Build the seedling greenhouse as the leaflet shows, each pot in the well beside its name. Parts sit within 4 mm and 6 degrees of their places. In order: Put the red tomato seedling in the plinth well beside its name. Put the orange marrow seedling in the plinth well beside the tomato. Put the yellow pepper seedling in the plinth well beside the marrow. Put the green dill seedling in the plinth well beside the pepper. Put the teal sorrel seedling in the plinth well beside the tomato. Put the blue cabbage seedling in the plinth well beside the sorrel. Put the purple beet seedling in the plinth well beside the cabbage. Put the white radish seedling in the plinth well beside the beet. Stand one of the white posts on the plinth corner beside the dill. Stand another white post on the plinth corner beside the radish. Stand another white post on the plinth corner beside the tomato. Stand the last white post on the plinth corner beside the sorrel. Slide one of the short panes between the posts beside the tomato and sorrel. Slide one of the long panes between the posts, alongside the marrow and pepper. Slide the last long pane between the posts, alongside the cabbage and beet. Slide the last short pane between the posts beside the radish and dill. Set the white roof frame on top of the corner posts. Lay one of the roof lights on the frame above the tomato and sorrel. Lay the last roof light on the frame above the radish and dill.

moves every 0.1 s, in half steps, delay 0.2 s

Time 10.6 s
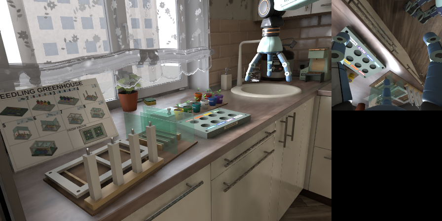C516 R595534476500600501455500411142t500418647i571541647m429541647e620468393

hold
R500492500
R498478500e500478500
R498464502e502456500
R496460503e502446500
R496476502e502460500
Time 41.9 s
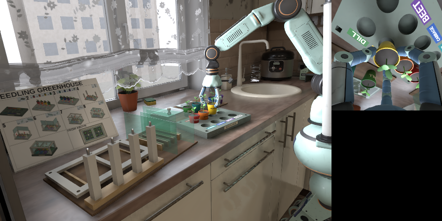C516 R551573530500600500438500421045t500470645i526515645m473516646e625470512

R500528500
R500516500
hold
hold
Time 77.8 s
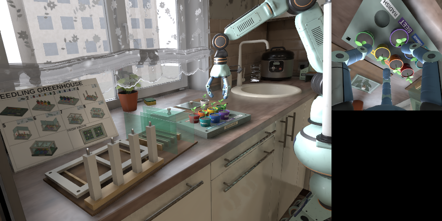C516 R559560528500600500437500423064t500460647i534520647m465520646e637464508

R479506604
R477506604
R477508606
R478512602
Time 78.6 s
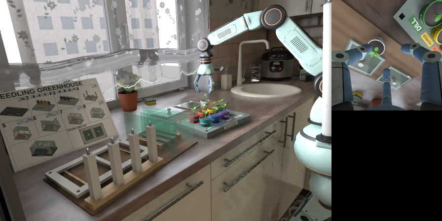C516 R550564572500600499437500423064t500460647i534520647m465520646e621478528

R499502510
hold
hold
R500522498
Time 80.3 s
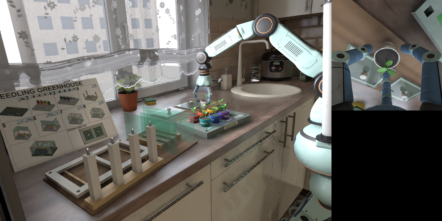C516 R549580578500600500437500423058t500463647i532519647m468518647e616485534

Rt500508498i490494497m510494497
Rt500502500i498499500m502499500
Rt500508497i490494496m510495496
Rt500515495i482490493m517490493
R500490500i482489492m517490492
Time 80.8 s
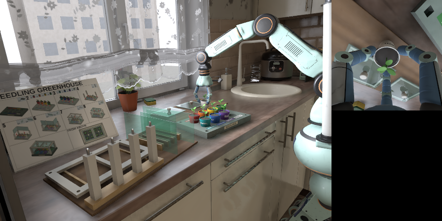C516 R549580578500600500437500423048t500468647i528516647m473515647e616485534

R500470500t500513496i484490494m515491494
R505446489t500511496i486491494m514492494
R516428470i487492495m512493495
R524420452500502500500t500510497m512493496
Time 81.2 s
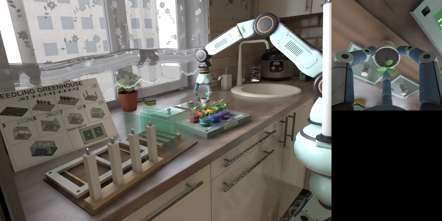C516 R549576578500600500437500423045t500469646i527516646m474515646e616484534

R527416441498504500500
R530420433
R535428428500504500500
R540440420
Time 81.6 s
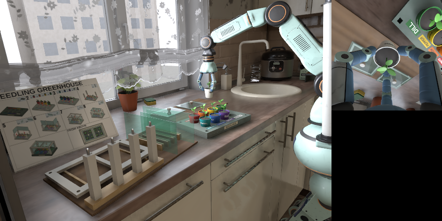C516 R554558567499600500435500424046t500469646i527516646m474515646e625475526

R542454414498504498500
R545474409498504498500i488492496m511493496
R545500407498504500500t500509497
R543528412498504500500m511494496
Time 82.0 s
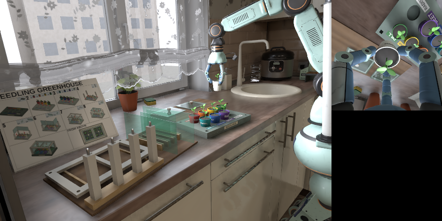C516 R563547550499600501433500426046t500469646i527516646m474515646e638465515

R540554420498504498500
R532574433
R524584452498502500500
R515584472
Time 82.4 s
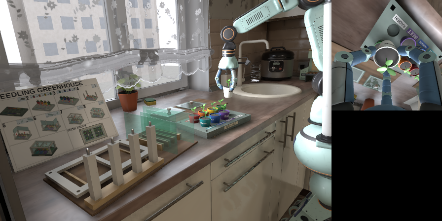C516 R573555531500600501431500428046t500469646i527516646m474515646e648460507

R507570489
R502546496500500500500
R500518500
R500502500
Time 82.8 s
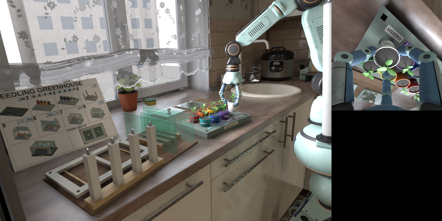C516 R575572526500600500431500428046t500469646i527516646m474515646e645461507

R500500500
hold
R498508500
R498520502500500498500
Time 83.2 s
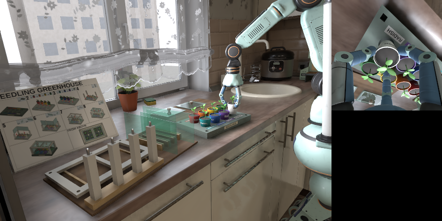C516 R575573526500600500431500428046t500469646i527516646m474515646e644461508

R498530502
R500532500
R500524500
hold
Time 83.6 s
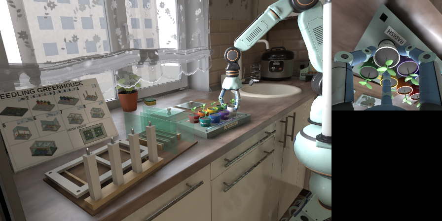C516 R575578526501600500431501428046t500469646i527516646m474515646e641462509

hold
R500502500t500508498i490494497m508494497
Rt500503499i497498499m503498499
Rt500499500i501500500m499501500
Rt500497500i503502500m497502500
Rt500495500i504502500m496502500
Rt500492500i507504500m493504500
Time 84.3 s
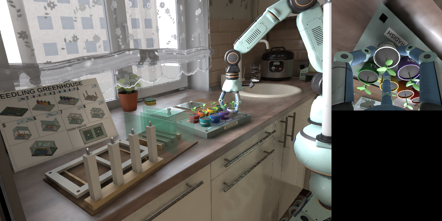C516 R575580526501600500431501428048t500468646i528516647m473515646e639463509

Rt500494500i505503500
Rt500497500i503502500
R500496500
R500476500
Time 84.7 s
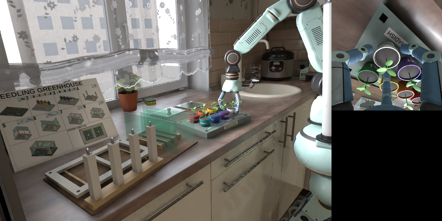C516 R575580526501600500431501428062t500461646i534519647m467519646e639463509

R500452500
R500436500
R500428500
R498426500
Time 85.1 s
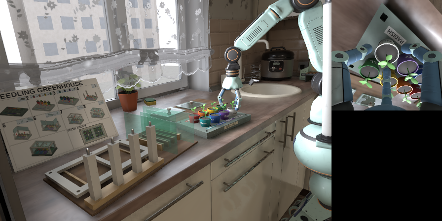C516 R575575526500600500431500428064t500460646i535520647m465520646e642462508

R498430500
R500436500
R500452500
R498472500
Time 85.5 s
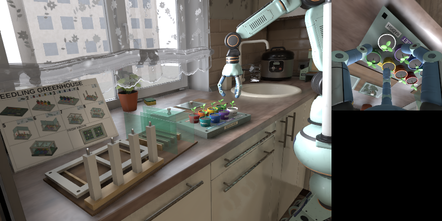C516 R575559526500600500431500428064t500460646i535520647m465520646e650459506

hold
hold
hold
hold
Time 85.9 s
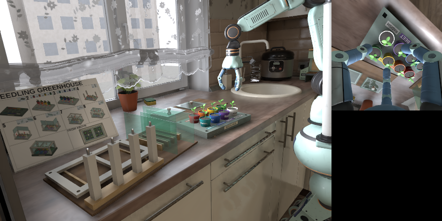C516 R575552526500600500431501428064t500460646i535520647m465520646e652459505

B500502500
B500505500
B500508500
B499511500
R500500500 B499515500
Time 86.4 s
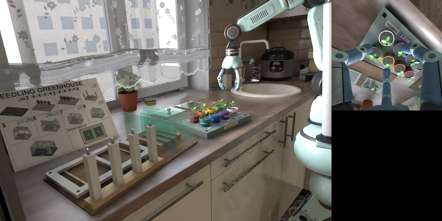C516 R574552526500600500431500428064t500460646i535520647m465520646e652459504

B499518500
B500521500
B499524500
B499527500
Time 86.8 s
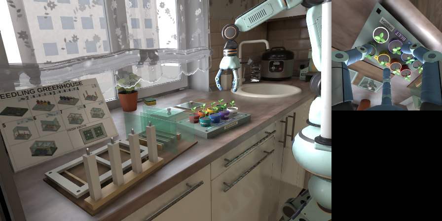C516 R570552522500600500431500428064t500460646i535520647m465520646e647459500

B499529500
B499531500
B499533500
B499535500
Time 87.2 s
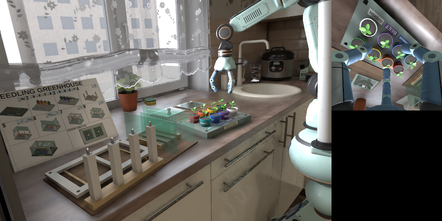C516 R562552513500600500431500428064t500460646i535520647m465520646e639459492

B498537500
B498538500
B498538500
B499539500
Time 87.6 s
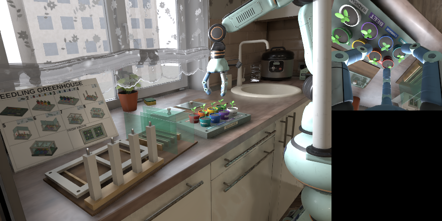C516 R551552503501600500431500428064t500460646i535520647m465520646e628459481

B499539500
B499539500
B498539500
B498538500
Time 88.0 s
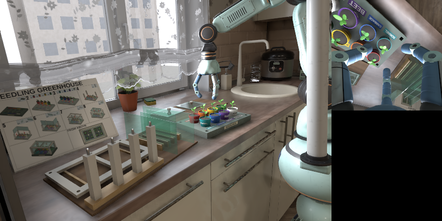C516 R539552491501600500431500428064t500460646i535520647m465520646e617459469

B498537500
B499535500
B499534500
B499532500
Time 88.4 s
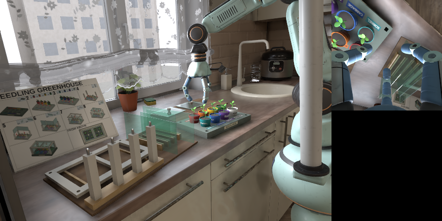C516 R527552479501600500431501428064t500460646i535520647m465520646e605459458

B499531500
B499528500
B499525500
R502500502 B499523500
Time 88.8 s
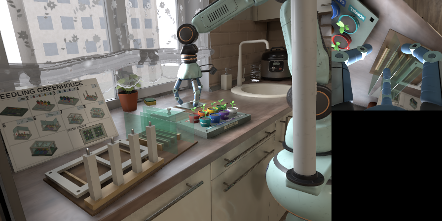C516 R517552469501600500431501428064t500460646i535520647m465520646e594459448

B499520500
B499516500
B499514500
B500510500
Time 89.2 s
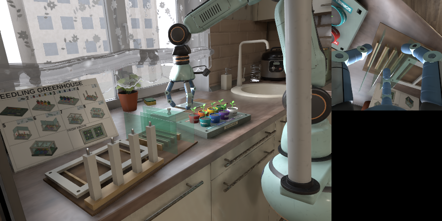C516 R510552462501600500431501428064t500460646i535520647m465520646e587459440

B500507500
hold
hold
hold
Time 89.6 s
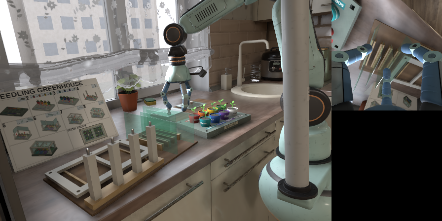C516 R506552458501600500431501428064t500460646i535520647m465520646e584459437

hold
hold
R497500496t500501500i499500500
R483496478500498500500t500505500i496498500m504498500
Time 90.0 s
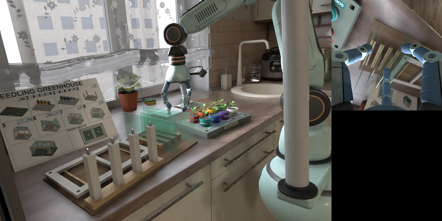C516 R507552458501600500431501428064t500460646i535520647m465520646e584459437

R465492456
R449490436500496500500t500501500i499500500m501500500
R441490422500494500500t500507498i490494497m509495498
R439492420500494500500t500501500i499499500m500499500
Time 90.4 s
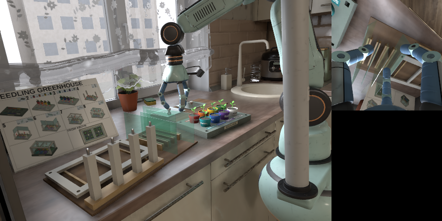C516 R503551453501600500431501427058t500464646i532519647m468519646e582459437

R437494418498494502500t500508499i491494498m509494498
R437496420498494502500t500497501i503502501m498501501
R439496422i503502501
R450500434498496502500
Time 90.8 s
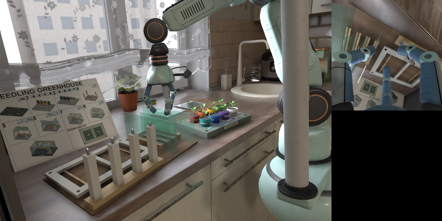C516 R490549436501600501434501425048t500468646i527516646m472516646e572462434

R464502451498496502500
R481500476
R495500493
hold
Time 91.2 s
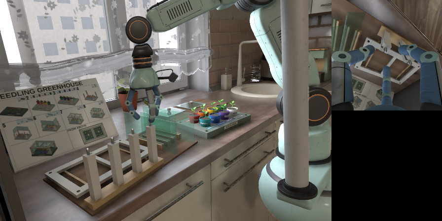C516 R479549422500600500437500423053t500465646i530517647m470517646e562466430

hold
R500500500
hold
R500508500
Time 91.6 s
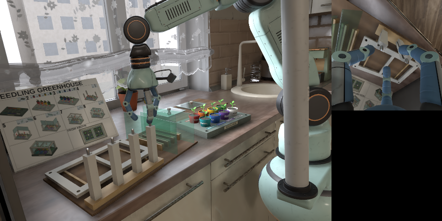C516 R478549421500600500437500422053t500465646i530517647m470517646e561466430

R502526500
R500538500500502500500
R500542500
R500538500
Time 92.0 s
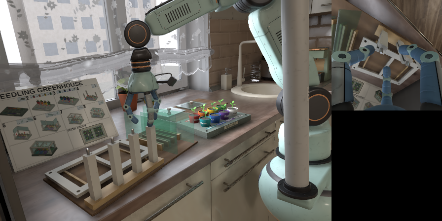C516 R478553421500600500437500423053t500465646i530517647m470517646e561466430

R502532500
R502522500
hold
hold
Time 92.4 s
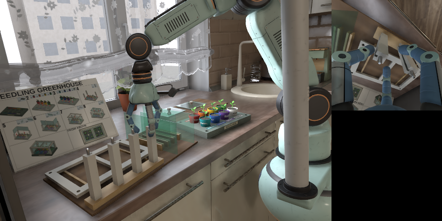C516 R478560421500600500436500423053t500465646i530517647m470517646e559467430

hold
Ri492496502m508496502
hold
Ri492496502m508496502
Ri492495501m508495501
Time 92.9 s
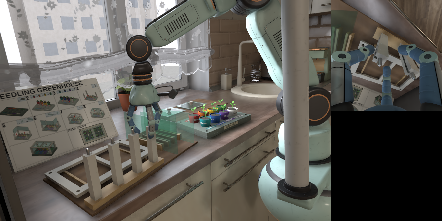C516 R478561421500600500436500423049t500465646i527516648m473516648e558467430

Ri491494500m509495500
Ri490494499m510494499
Ri488493497m511493497
hold
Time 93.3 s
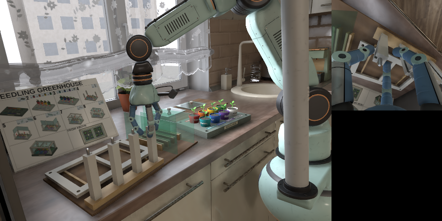C516 R478561421500600500436500423034t500465646i517510649m483510649e558467430

hold
hold
Rt500509500
Rm501500500
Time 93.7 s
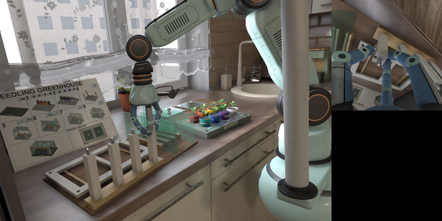C516 R478561421500600500436500423020t500465646i508504647m492504646e558467430

Rt500507500
Rt500508499m502499500
Rt500510499i499497500m503497500
Rt500512497i499495499m504495499
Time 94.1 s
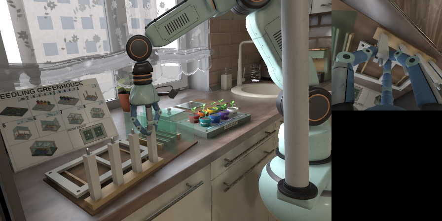C516 R478561421500600500436500423016t500471647i507506647m492506647e558467430

Rt500512496i498493498m504492498
Rt500512495i497491497m504490496
Rt500512494i496489496m503488495
hold
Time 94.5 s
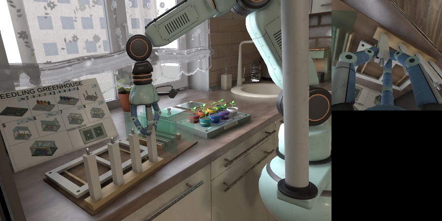C516 R478561421500600500436500423015t500473648i508506648m493506648e558467430

hold
hold
R500486500
R500468500
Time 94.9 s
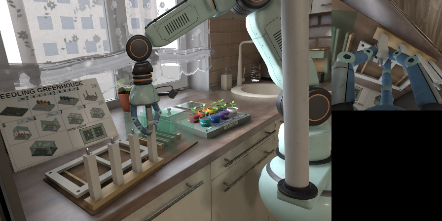C516 R478561421500600500436500423014t500471647i507504647m493504647e558467430

R502452504502502500500
R505440511502506500500
R515424524500518500500
R525412539500528500500
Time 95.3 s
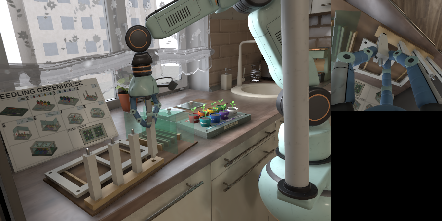C516 R479553421500600500435500424014t500471647i507504647m493504647e560466430

R532410548500534498500
R532412550500534498500
R532426552500536498500
R534442552500538500500
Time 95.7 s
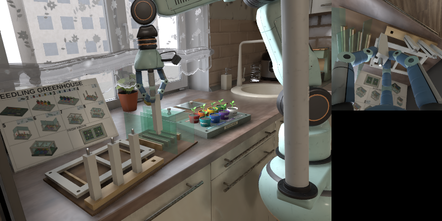C516 R485534430500600500421500439014t500471647i507504647m493504647e569463432

R534462552502538500500
R534480552502536498500
R534492552500538498500
R534496554500538500500
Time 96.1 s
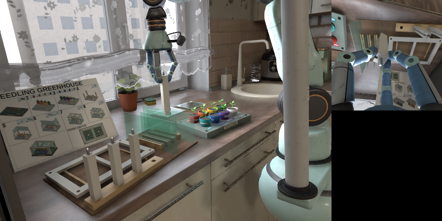C516 R492523442500600500407500464014t500471647i507504647m493504647e577460434

R536500555502536498500
R536500553502536498500
R536500553500538500500
R534498552500538500500
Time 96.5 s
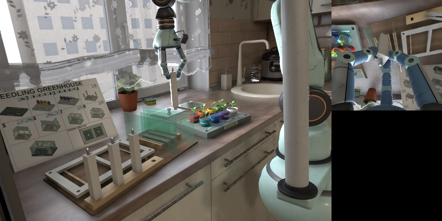C516 R500522453500600500400500491014t500471647i507504647m493504647e583459436

R536500553502536498500
R536500555502538498500
R536500553502538500500
R534500552502536500500
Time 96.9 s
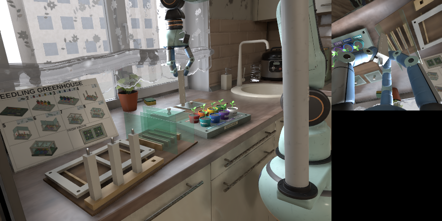C516 R507522465500600500402500520014t500471647i507504647m493504647e588458436

R536502553502536498500
R534502552500536498500
R534504552500538500500
R536504555502538500500
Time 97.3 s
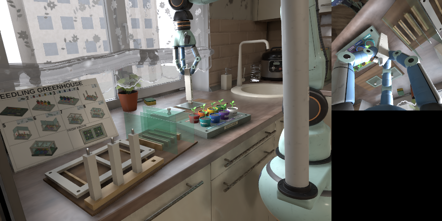C516 R515523477501600500411500546014t500471647i507504647m493504647e591458436

R536504553502536498500
R536506553502536498500
R534506552502538500500
R534504552502538500500
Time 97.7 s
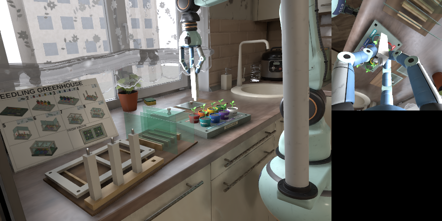C516 R523524488501600500428500569014t500471647i507504647m493504647e591458437

R536504553502538498500
R536504553500536498500
R536506553500536500500
R534506552502536500500
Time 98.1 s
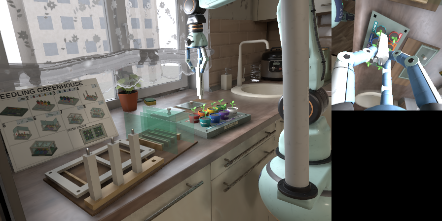C516 R530525500501600501451500587014t500471647i507504647m493504647e591458438

R534504552502538498500
R536504553502538498500
R536506553502536500500
R536506553502536500500
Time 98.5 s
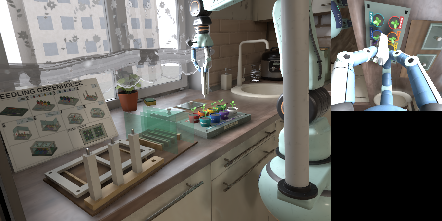C516 R538526512501600500477500597014t500471647i507504647m493504647e589459442

R536506553502538500500
R534504552502538498500
R534504552502536498500
R536506553502536500500
